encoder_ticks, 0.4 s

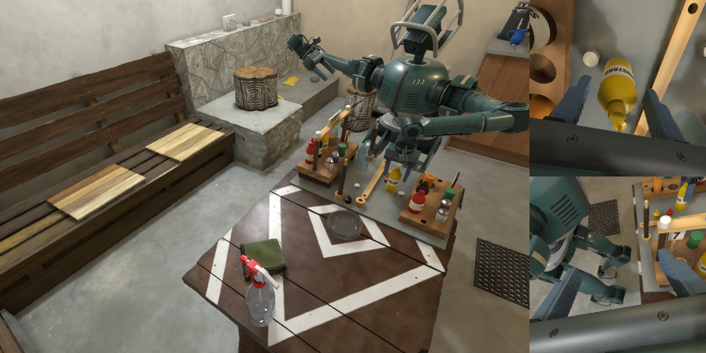R joints 131 76 -105 101 -20 96 -66, 325 -257 340, -25 79 -57, 95 30 0, 92. L joints 108 43 -110 101 -78 80 -115, 464 199 91, -1 1 -100, 18 -98 -1, 62. Torso joints 241. Base. Camera 1406 485 784, -52 -58 -63, -73 68 -3
3538,2917,855,3198,1817,3139,1293,92,3276,2540,791,3200,1156,2963,742,62,241,0,0,2048

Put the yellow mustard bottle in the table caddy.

3537,2917,855,3198,1817,3139,1293,92,3259,2540,785,3202,1140,2946,745,62,241,0,0,2048
